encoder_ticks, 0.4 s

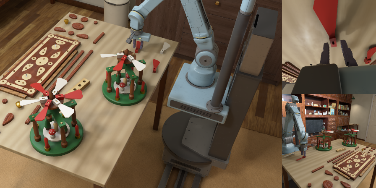R joints -7 21 -7 124 -6 41 68, 456 8 36, 0 1 -100, -99 -13 0, 28. Torso joints 373. Base. Camera -42 1494 1163, 20 -69 -69, -93 -35 8
1970,2283,1968,3463,1983,2514,2824,28,373,0,0,2048

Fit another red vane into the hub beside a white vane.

1975,2307,1972,3481,2005,2463,2828,28,373,0,0,2048
